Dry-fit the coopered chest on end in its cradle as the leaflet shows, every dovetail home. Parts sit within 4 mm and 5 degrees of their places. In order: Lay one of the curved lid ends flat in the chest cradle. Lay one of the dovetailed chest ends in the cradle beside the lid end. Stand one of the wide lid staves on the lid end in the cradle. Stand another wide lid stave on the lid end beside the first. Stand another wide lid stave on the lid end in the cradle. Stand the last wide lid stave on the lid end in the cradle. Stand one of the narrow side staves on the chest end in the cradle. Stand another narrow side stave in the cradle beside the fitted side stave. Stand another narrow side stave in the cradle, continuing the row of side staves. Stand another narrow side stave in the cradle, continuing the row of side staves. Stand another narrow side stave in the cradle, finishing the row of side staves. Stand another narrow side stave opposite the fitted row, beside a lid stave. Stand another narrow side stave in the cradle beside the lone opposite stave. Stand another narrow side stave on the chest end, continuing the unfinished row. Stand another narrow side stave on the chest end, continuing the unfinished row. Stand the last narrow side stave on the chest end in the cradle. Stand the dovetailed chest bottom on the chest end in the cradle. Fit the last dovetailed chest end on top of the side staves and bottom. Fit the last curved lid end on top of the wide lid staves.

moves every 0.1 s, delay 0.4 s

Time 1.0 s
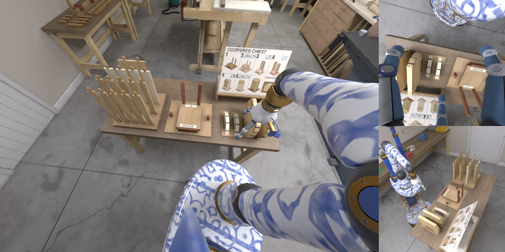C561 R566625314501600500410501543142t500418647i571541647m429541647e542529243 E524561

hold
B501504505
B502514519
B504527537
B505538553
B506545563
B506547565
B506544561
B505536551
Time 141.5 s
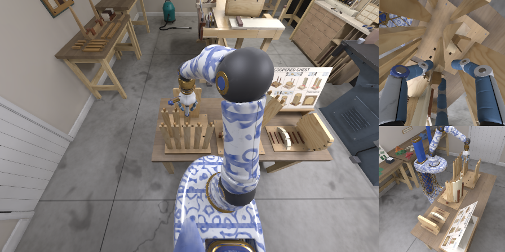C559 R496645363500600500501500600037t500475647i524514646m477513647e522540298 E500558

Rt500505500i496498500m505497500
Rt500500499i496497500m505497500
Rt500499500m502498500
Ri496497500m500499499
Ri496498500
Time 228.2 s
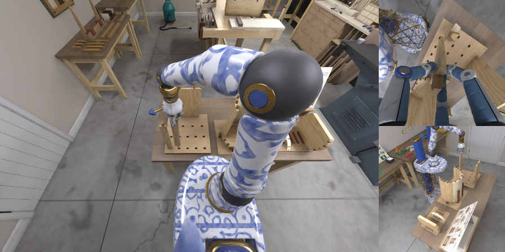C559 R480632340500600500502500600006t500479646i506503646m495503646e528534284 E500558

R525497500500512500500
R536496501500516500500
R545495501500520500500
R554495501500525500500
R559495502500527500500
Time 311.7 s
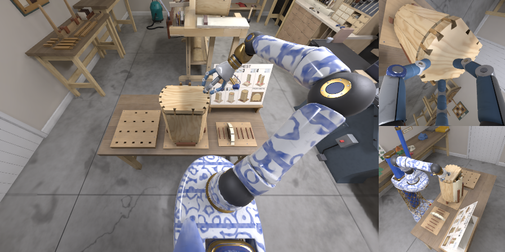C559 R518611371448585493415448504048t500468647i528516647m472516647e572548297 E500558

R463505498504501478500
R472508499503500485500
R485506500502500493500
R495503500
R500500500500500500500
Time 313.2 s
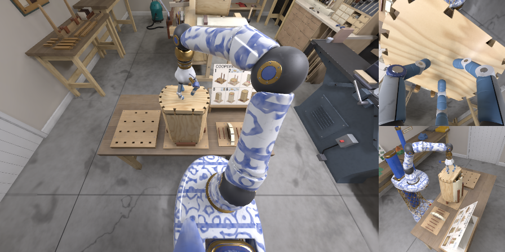C559 R495618370500600500400500503048t500468647i528516647m472516647e542543305 E500558

R500507500
hold
R500505500
hold
Rm499501500
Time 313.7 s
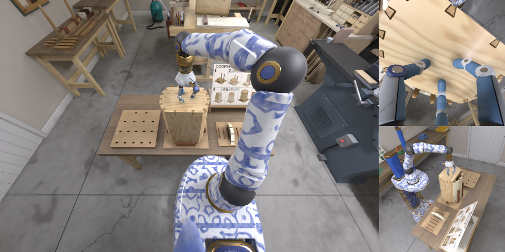C559 R495622371500600500400500503048t500468647i528516646m472516646e543544306 E500558

R501503500t500497500i503502500m496502500
R501492500t500490500i509505500m491506500
R505480499t500484500i515508500m485509500
R524476498t500488500i511506500m490506500e510492485
R547480497t500495500i505503500m495502500e518490477
R565489496e521489472
R571496495t500501500i499499500m501499500
R573501495t500501500
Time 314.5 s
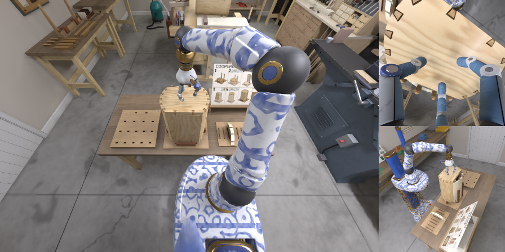C559 R502615370500600500400500503076t500454647i540523646m460523646e544542303 E500558

R572505496
R570516498499499499500
R565528499
R555544501
R545555502e530515511
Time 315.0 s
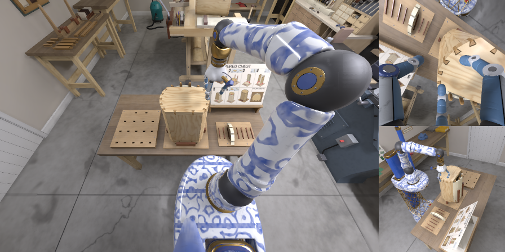C559 R535613367499600500400499503075t500455647i539523646m461522646e554537289 E500558

R535563503
R530566504
R527568504
R525569504
R522570504
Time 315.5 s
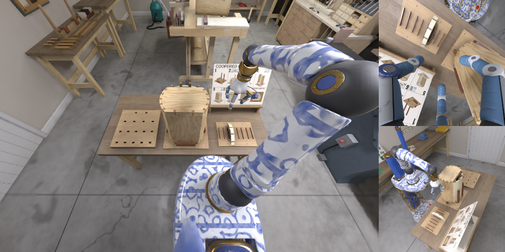C559 R562637367500600499400500502074t500455647i539522646m461522646e568543292 E500558

R517570503
R511569503
R505565502e511536527
R501551501e507530521
R499535501
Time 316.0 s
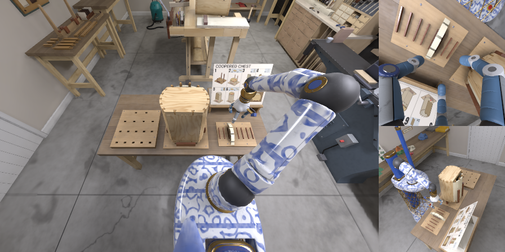C559 R575674368499600499400499502074t500455647i539522646m461522646e580560305 E500558

R498518501
R499507500
hold
R499499500501500500500
hold
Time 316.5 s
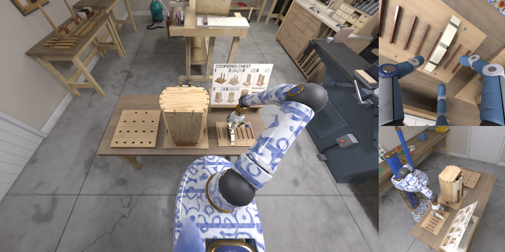C559 R577697368500600499400500502074t500455647i539522646m461522646e584573315 E500558

hold
R500510500t500503500i498499500m502499500
R500520500t500505500i496498500m504498500
R500530500t500505500i496498500m504498500
R500534499t500505500i496498500m504498500
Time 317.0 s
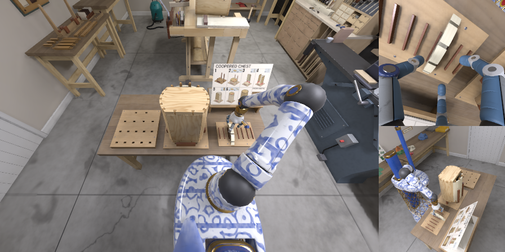C559 R576697368500600500400500502074t500455647i539522646m461522646e584573315 E500558

R499531499t500505500i496498500m504498500
R499523499500501499500t500505500i496498500m504498500
R500512500t500505500i496498500m504498500
R500504500t500505500i496498500m504498500
Rt500505500i496498500m504498500
